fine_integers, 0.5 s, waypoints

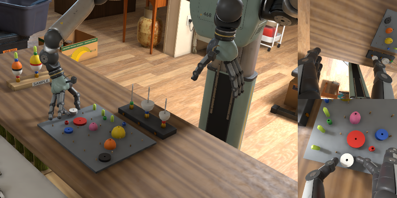R 553 -403 36, -5 49 -87, 100 8 -1, 43, tips 0 -31 145, 23 97 134, 0 30 146, -23 102 129. L 527 188 346, 0 0 -100, 0 -100 0, 126, tips 0 76 145, 23 -74 147, 0 -74 147, -23 -74 147. Base. Camera 1559 603 844, -75 -47 -46, -57 82 8
55342,-40262,3589,-18437,-19955,-4731,4299,0,-3087,14491,2303,9743,13366,0,2982,14640,-2303,10249,12905,52701,18850,34602,-31405,-1,41,12610,0,7574,14486,2303,-7405,14655,0,-7405,14655,-2303,-7405,14655,0,0,0

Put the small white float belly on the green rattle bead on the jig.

55348,-40264,3561,-18364,-20002,-4755,3017,0,-2365,14491,2303,10169,12944,0,2266,14639,-2303,10256,12897,52737,18904,34612,-31416,-6,41,12610,0,7574,14486,2303,-7405,14655,0,-7405,14655,-2303,-7405,14655,-43,-16,-1
